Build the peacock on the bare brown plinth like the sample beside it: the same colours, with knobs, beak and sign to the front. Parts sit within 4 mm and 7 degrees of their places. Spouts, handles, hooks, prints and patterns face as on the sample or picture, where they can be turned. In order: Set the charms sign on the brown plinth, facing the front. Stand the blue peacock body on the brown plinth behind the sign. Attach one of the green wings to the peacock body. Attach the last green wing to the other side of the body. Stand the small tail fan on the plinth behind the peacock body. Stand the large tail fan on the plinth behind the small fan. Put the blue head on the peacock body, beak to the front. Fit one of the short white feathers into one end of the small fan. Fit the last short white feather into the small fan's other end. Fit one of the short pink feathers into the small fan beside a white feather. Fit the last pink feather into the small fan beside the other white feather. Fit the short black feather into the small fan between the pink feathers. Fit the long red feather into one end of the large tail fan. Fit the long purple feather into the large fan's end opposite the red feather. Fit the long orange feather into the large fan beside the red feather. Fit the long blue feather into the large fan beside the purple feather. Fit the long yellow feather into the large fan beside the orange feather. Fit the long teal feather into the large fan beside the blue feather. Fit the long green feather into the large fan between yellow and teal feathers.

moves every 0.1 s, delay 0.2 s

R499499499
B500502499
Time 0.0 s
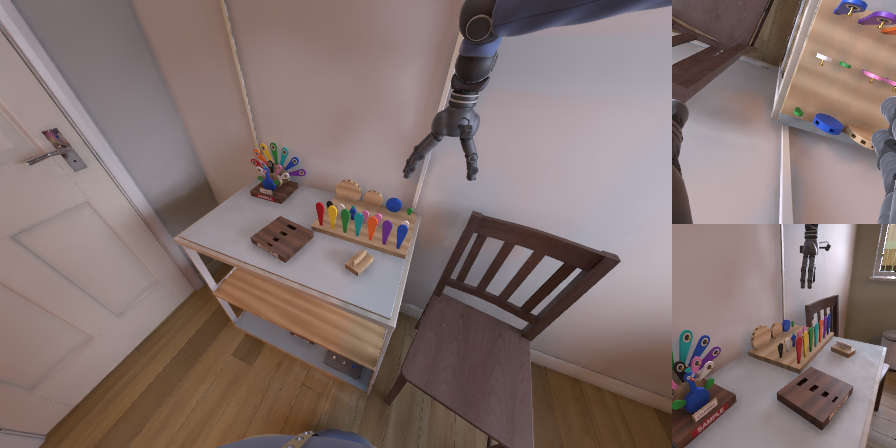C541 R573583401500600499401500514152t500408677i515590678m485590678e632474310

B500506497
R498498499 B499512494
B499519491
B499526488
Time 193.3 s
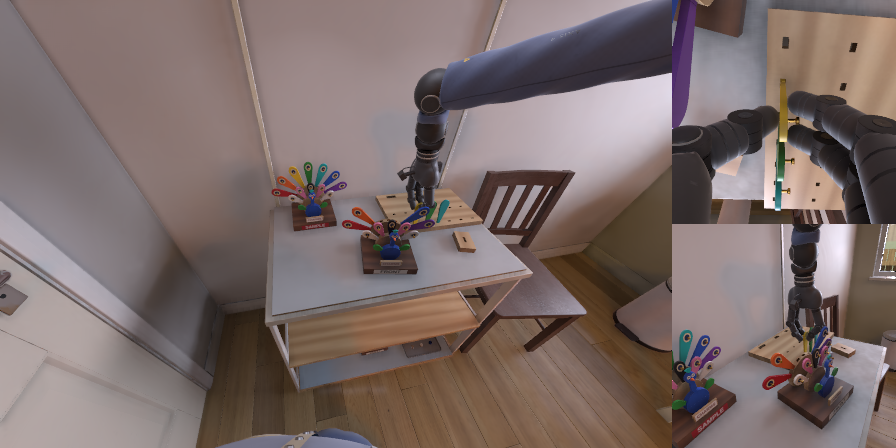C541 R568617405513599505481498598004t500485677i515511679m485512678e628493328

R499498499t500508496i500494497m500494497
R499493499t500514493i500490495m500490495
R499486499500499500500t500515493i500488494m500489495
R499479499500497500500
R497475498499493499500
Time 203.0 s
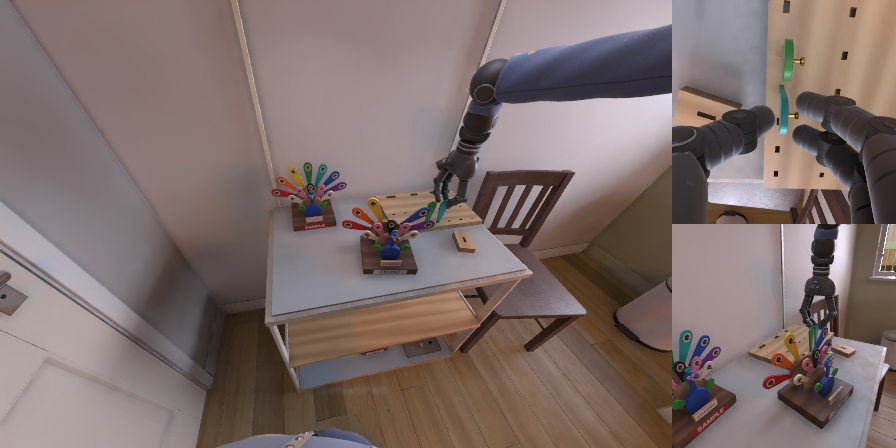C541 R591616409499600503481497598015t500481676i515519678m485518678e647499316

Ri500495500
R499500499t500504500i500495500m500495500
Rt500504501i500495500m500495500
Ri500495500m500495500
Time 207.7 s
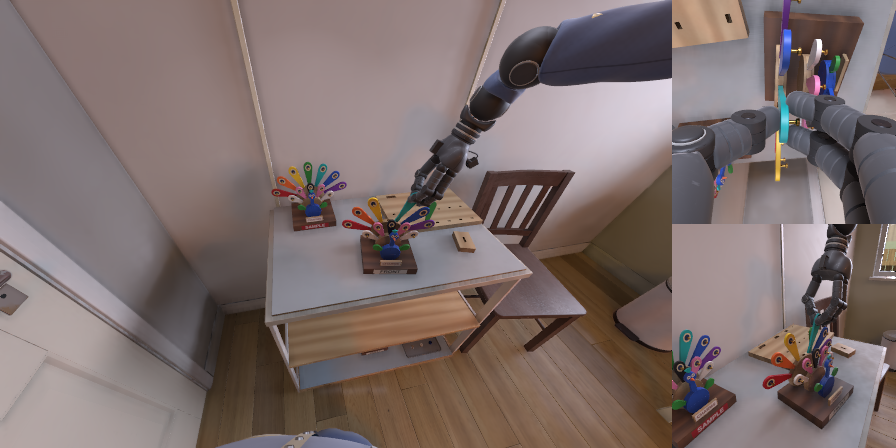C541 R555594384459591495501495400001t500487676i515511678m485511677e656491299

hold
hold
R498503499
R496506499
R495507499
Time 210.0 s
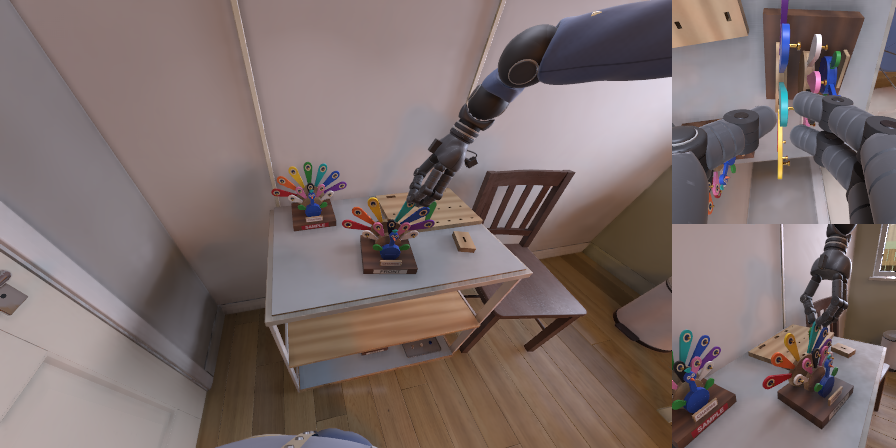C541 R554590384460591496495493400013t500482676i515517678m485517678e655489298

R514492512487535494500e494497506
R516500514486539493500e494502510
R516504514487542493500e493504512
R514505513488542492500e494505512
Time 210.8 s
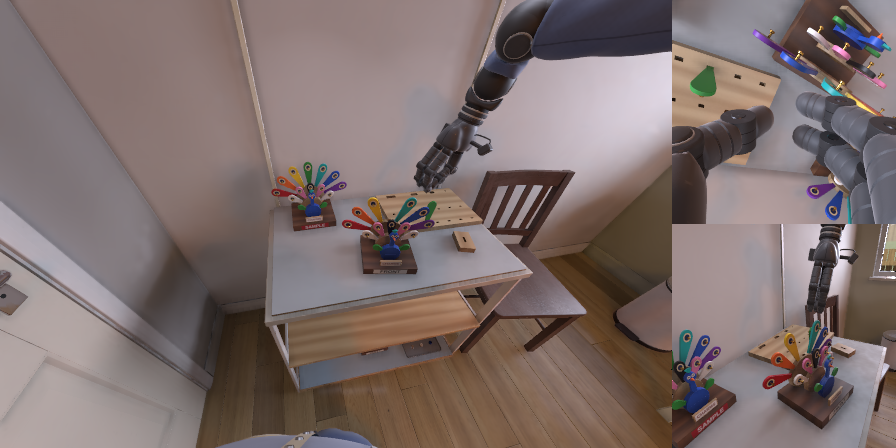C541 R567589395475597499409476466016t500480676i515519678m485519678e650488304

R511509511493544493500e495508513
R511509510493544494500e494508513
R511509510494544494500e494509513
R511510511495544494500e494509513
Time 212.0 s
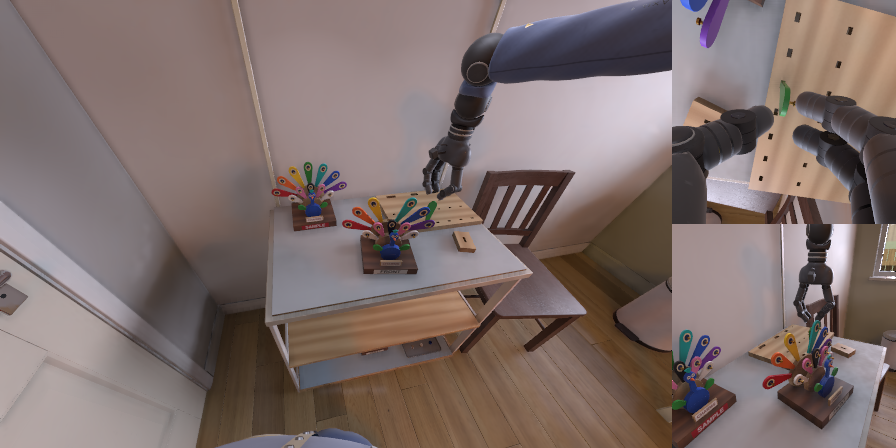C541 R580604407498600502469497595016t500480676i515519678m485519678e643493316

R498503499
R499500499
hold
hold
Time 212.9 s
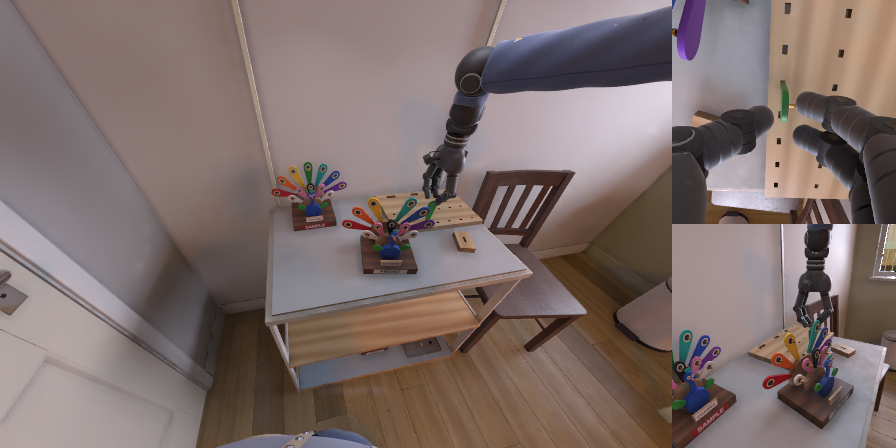C541 R580610407500600502481498598016t500480676i515519678m485519678e642497319

R498509499t500503500i500496500m500497500
R498504499m500496500
Rt500503500i500496500m500496500
Rt500503500i500496500m500496500
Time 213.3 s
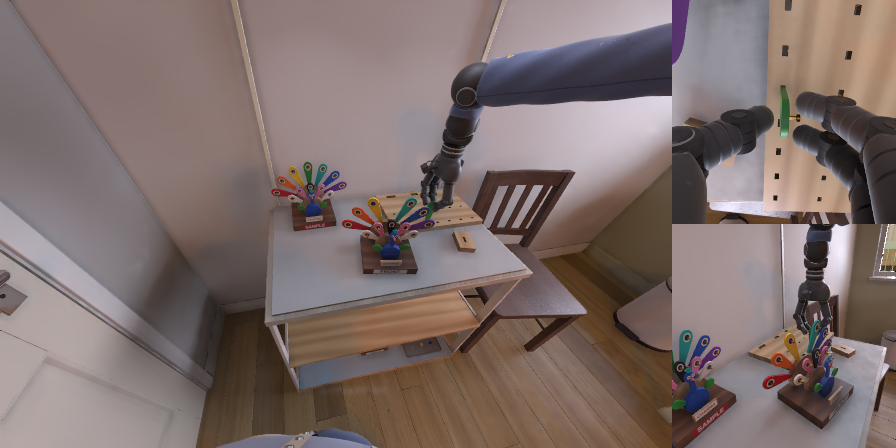C541 R580617407500600502481498598014t500481676i515517678m485518678e643501321

R499499499t500503500i500496500m500496500
Rt500503501i500496500m500496500
Rt500503501i500495500m500496500
R499497500t500499500i500495500m500495500
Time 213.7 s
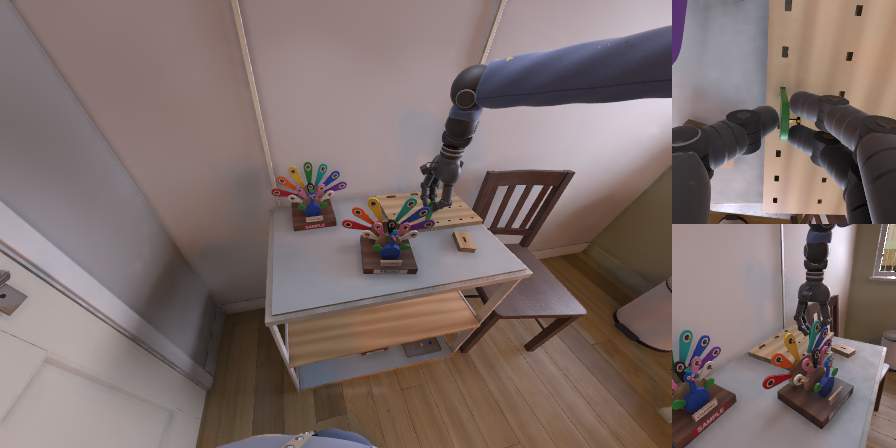C541 R580617407500600502481498598005t500485676i515513678m485513678e643501321

R499492499t500503498i500498499m500498499
R499486499t500510495i500495497m500495497e499494498
R498478499500497500500t500516493i500492496m500492496e497488496
R497471498500492500500t500515493i500490495m500490495e495485495
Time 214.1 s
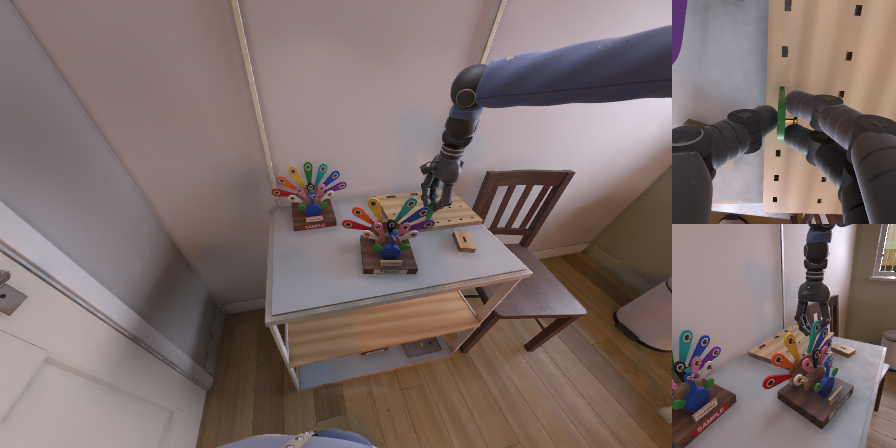C541 R580617407500600502481498598003t500484677i515510678m485510678e643501320

R491464495500481499500t500514494e492480494
R485459492500470499500e488474493
R480459489499461499500m500490496e484471493
R478461488498457498500e483472494
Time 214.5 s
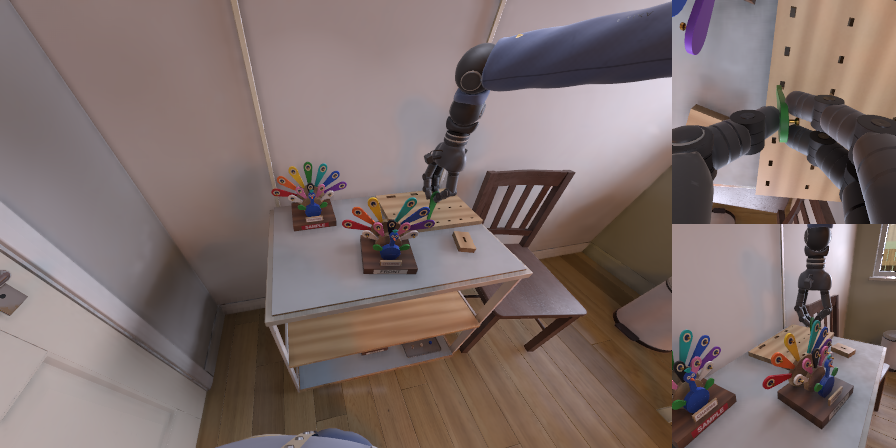C541 R578604406499600502463498593001t500487676i515510677m485510677e640491316

R478464488499455498500e482473495
R478467488499454499500e482474494
R478470488498454500500e482475493
R477471488498455500500e481476494
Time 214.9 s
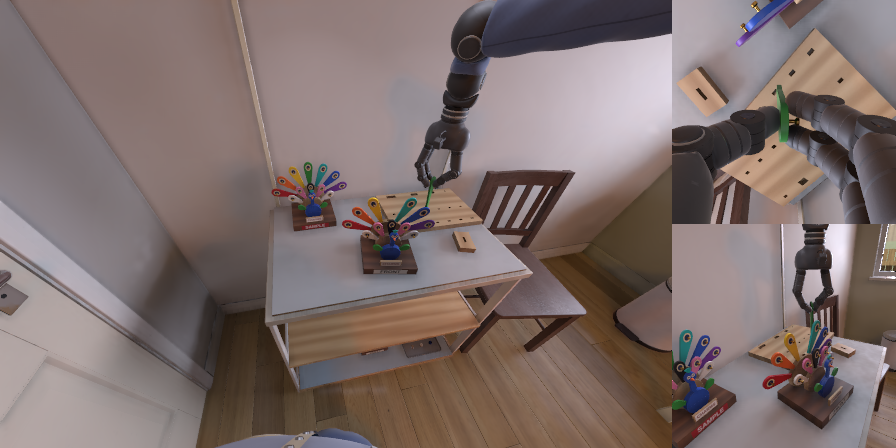C541 R570588402500600501415499553001t500487676i515510677m485510677e633478313

R476472488499455500500e481477493
R475474487499454500500e481478493
R475476486498454500500e480479493
R473479485498455500500e479479494
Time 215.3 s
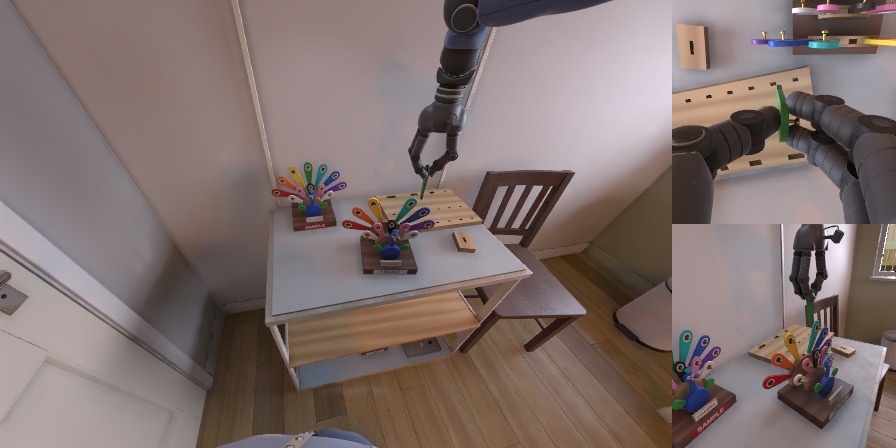C541 R562578397500600500400500499001t500487676i515510677m485510677e627470310

R470484484499455500500e480482495
R467490482499454501500e481484496
R469504483498456501500e484491501
R473517485498459501500e487498507
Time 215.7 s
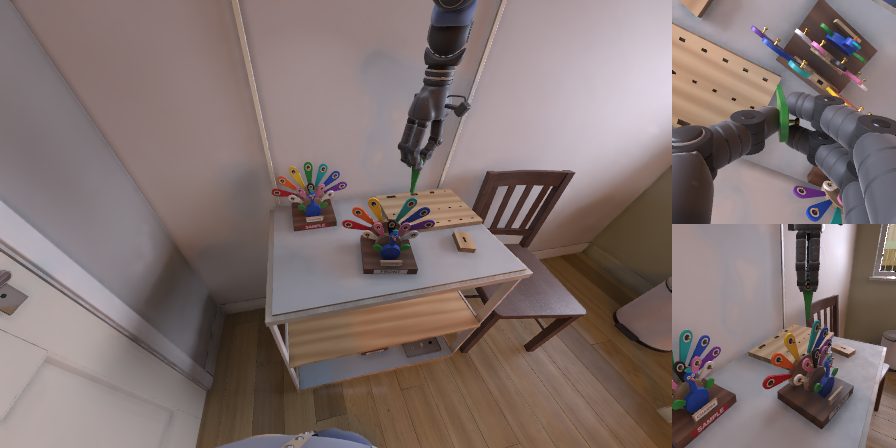C541 R551570391500600498422499438001t500487676i515510677m485510677e618461307

R480528489499464501500e493505511
R487530493499469501500e497508512
R493527496499476502500e499509511
R496522497499482501500
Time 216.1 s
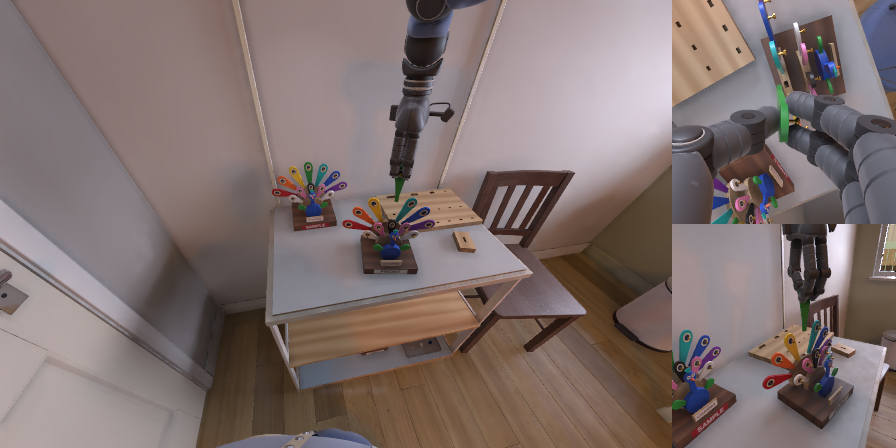C541 R540576386501600496470497405001t500487676i515510677m485510677e612458308

R498516498500489501500
R498510498500493501500
R499504499
hold
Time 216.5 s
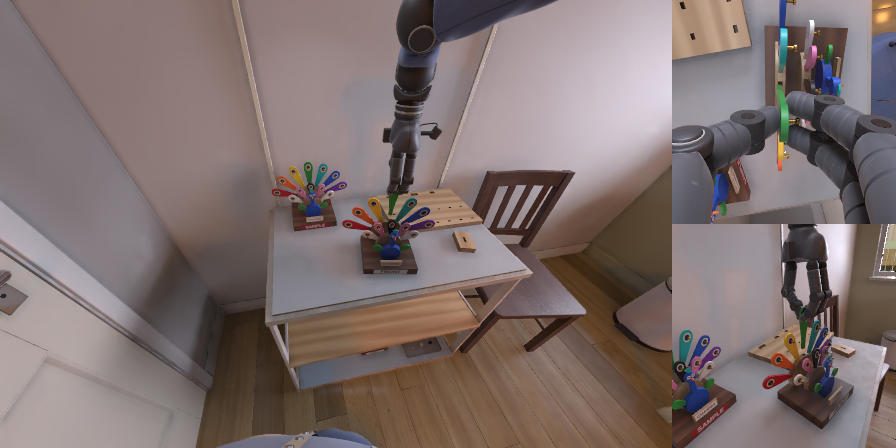C541 R538586384500600495498495400001t500487676i515510677m485510677e611460312

hold
hold
R499502499500502500500
R500505499499503500500
R500505499
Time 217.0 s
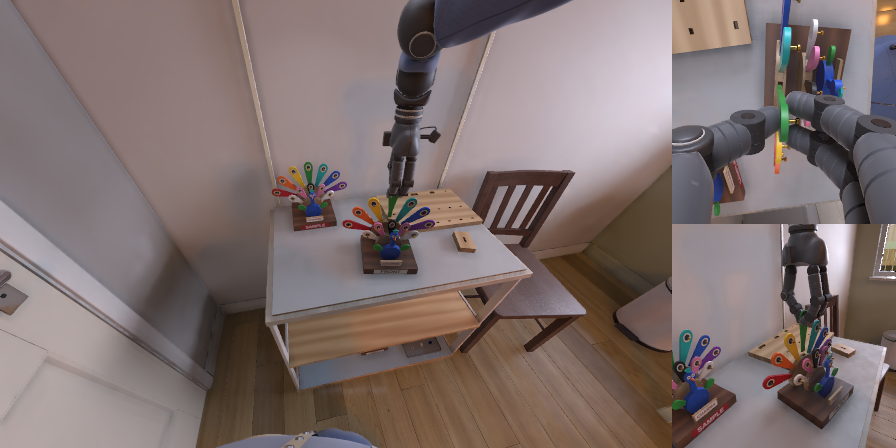C541 R538587384500600495500495400001t500487676i515510677m485510677e612461312

R500503499
R499502499
R499502499
R498503499
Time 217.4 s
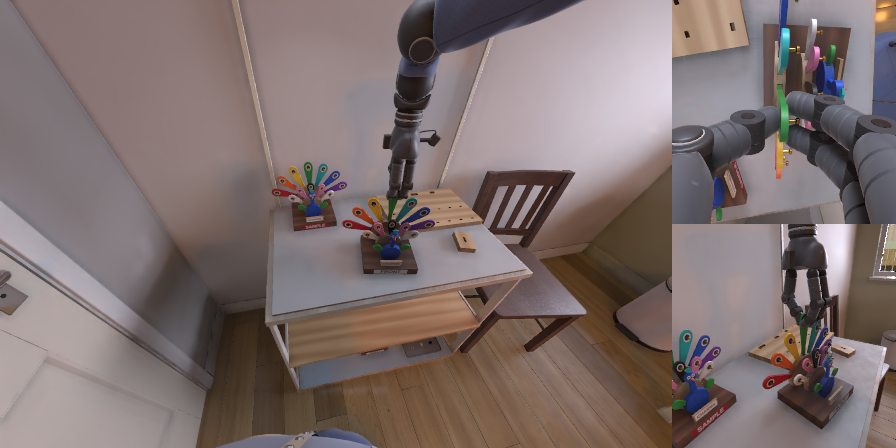C541 R539590384500600494498494400001t500487676i515510677m485510677e612463313

R499503499
hold
hold
hold
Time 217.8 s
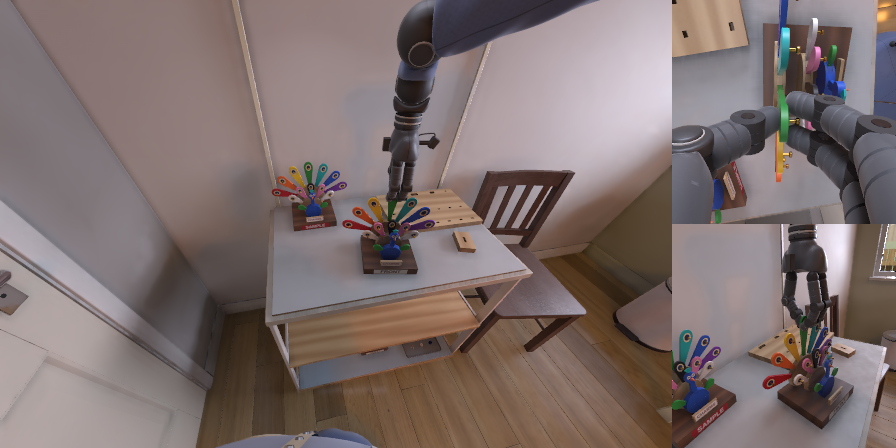C541 R539591384500600494498494400001t500487676i515510677m485510677e613464314

hold
R499502499
R499506499
R499508499
R499507500
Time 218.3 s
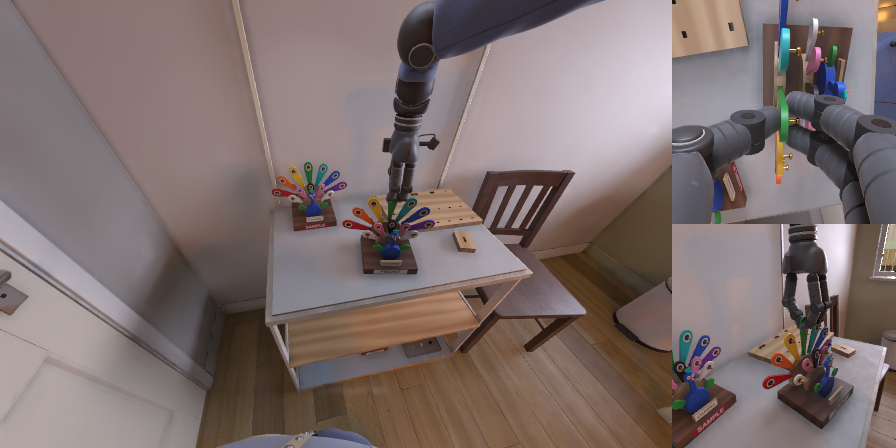C541 R539592384500600494498494400001t500487676i515510677m485510677e613464315

R499507500
R499507499
hold
hold
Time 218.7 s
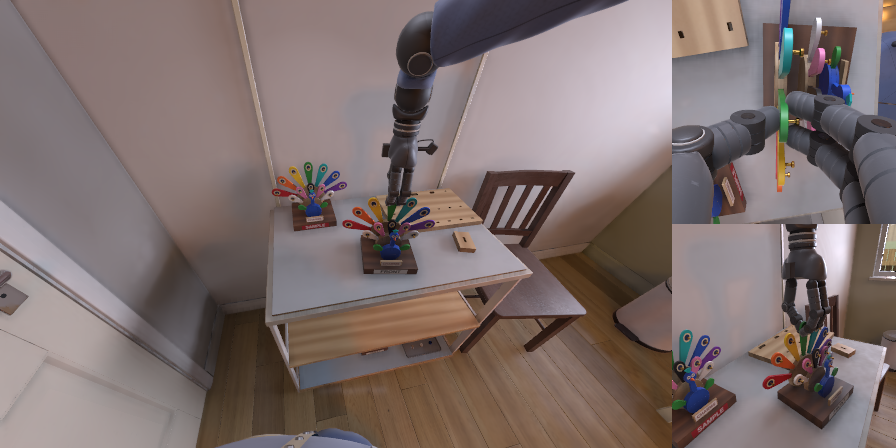C541 R539595384500600494498494400001t500487676i515510677m485510677e613466316

R499501499
hold
Rt500510496i500492497m500492497
R499500499t500503499i500497499m500497499
R499499499t500499500i500501500m500501500
Rt500498500i500502500m500502500
R499499499t500497500i500503500m500503500
R499498499t500497500i500503500m500503500
R499496499t500497500i500503500m500503500
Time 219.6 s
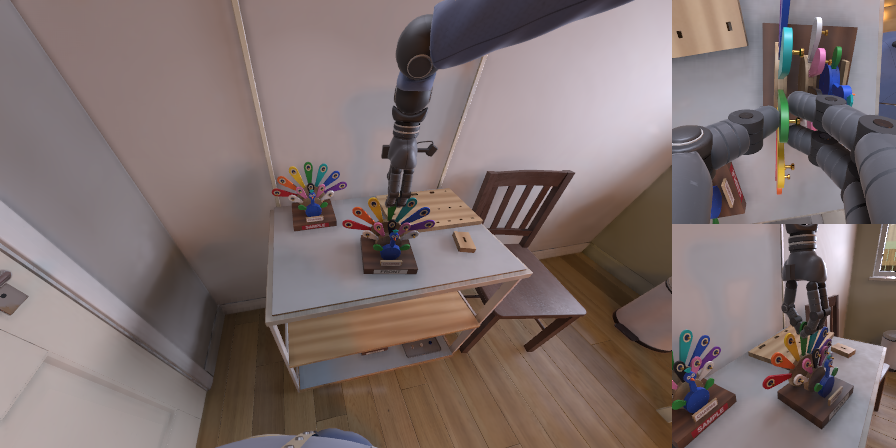C541 R539596384500600494498494400006t500485676i515513677m485513678e613466316

R499490499t500488500i500513500m500512500
R500482500t500483500i500518500m500518500e498491493
R501470501e497486488
R502461501e497483484
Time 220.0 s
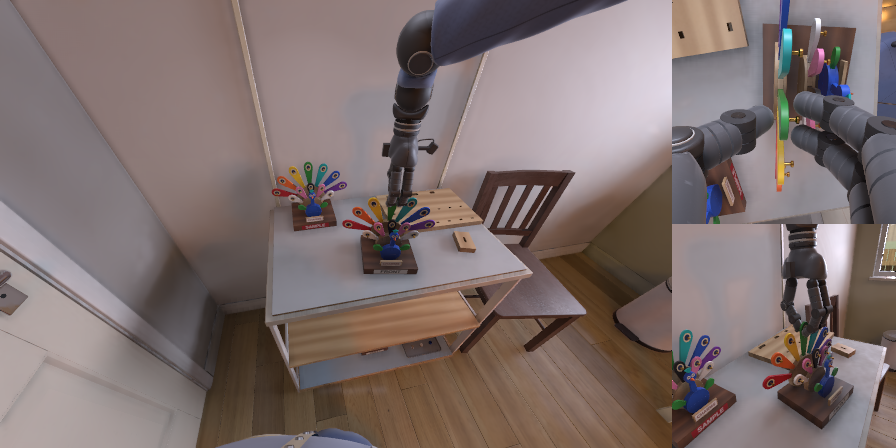C541 R539594384500600494498494400021t500477676i515520677m485520678e613465316

R505459500e498484483
R508461501t500499501i500502501e498485483
R510468501e501489486
R511474501e506497492
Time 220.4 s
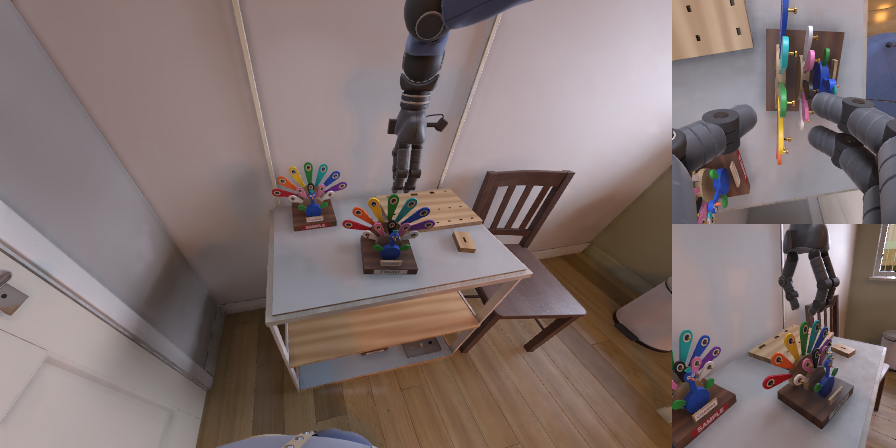C541 R542577385499600494498494400044t500466676i515532678m485532678e612457307

R510481500e509503497
R508488499e509506500
R503493499e505504501
hold
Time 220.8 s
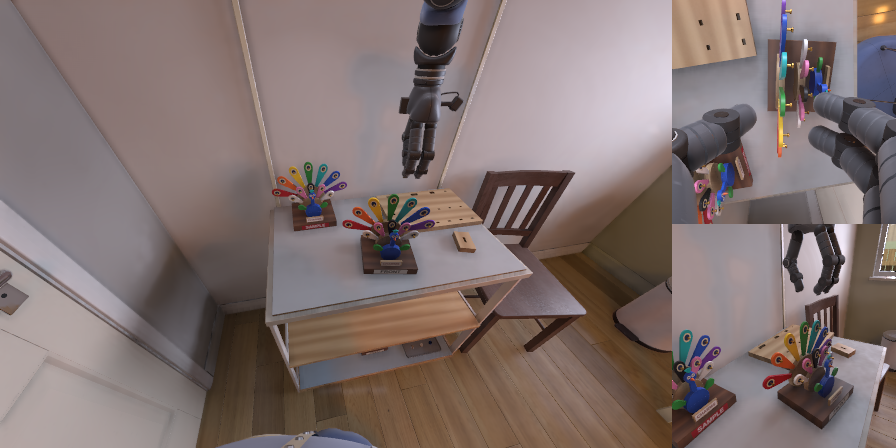C541 R546569386499600494498494400045t500465677i515533678m485533678e614456304

hold
hold
hold
hold
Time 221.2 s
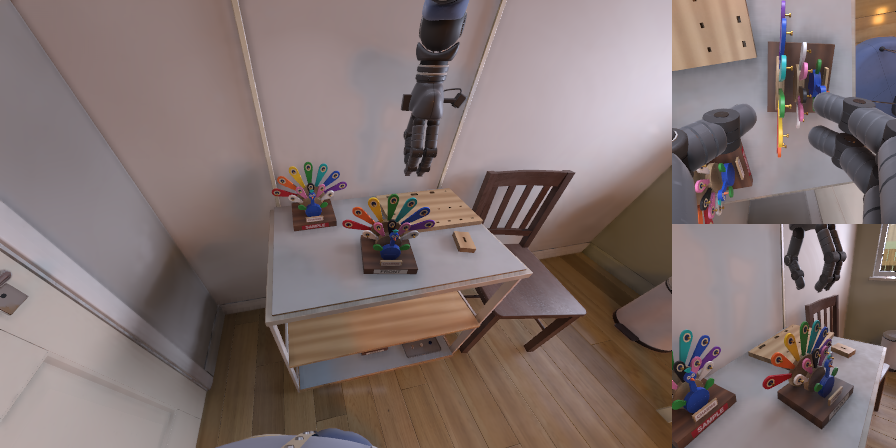C541 R546568385499600494498494400045t500465677i515533678m485533678e615457304

hold
R499499499
hold
hold
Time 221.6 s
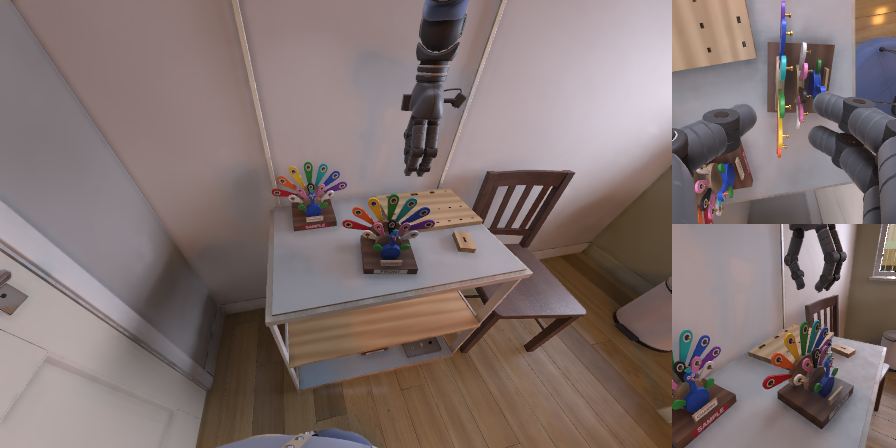C541 R546568385499600494498494400045t500465677i515533678m485533678e615456304

hold
hold
hold
hold
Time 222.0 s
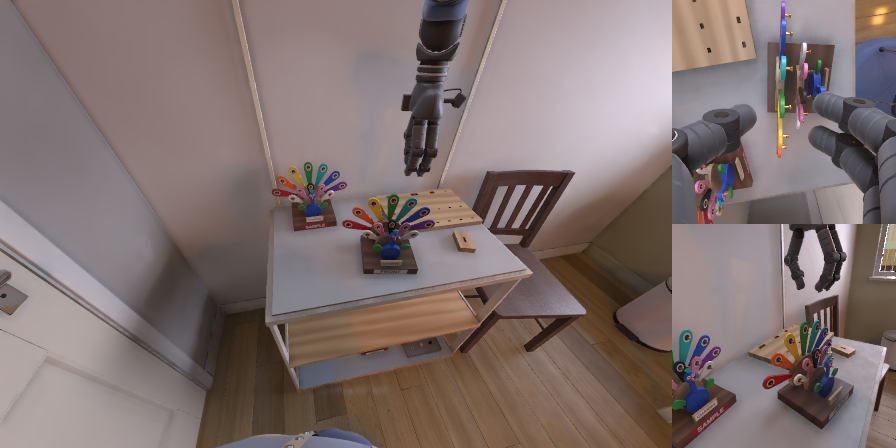C541 R546568385500600494498494400045t500465677i515533678m485533678e615457304

done
